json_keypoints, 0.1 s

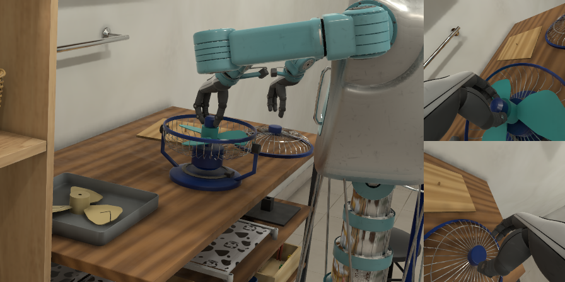R 356 -487 119, 0 0 -100, 57 -82 0, 60, tips 15 9 124, 21 84 125, 4 84 125. L 448 -62 168, 1 1 -100, -87 50 0, 25, tips 15 -25 124, 21 -67 125, 4 -64 125. Base. Camera -67 1688 642, 27 -92 -28, -95 -30 9
{"right": {"points": [356.4, -486.8, 239.4, 333.6, -454.4, 119.3, 378.7, -520.1, 119.5], "thumb": [15.2, 9.4, 124.2], "index": [21.0, 84.1, 125.2], "middle": [3.9, 84.1, 125.1]}, "left": {"points": [447.0, -62.7, 287.6, 428.0, -50.2, 167.6, 467.3, -72.9, 167.6], "thumb": [15.5, -25.1, 124.2], "index": [20.9, -66.8, 125.2], "middle": [4.1, -64.1, 125.1]}, "base": [0.0, 0.0, 0.000]}

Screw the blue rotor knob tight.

{"right": {"points": [356.3, -486.9, 239.4, 333.5, -454.4, 119.3, 378.7, -520.3, 119.5], "thumb": [15.3, 8.7, 124.2], "index": [21.0, 84.3, 125.2], "middle": [4.0, 83.9, 125.0]}, "left": {"points": [447.2, -62.0, 287.6, 438.5, -48.2, 167.7, 455.4, -73.3, 167.4], "thumb": [16.5, -42.6, 119.3], "index": [20.8, -54.0, 121.3], "middle": [4.6, -56.4, 122.1]}}
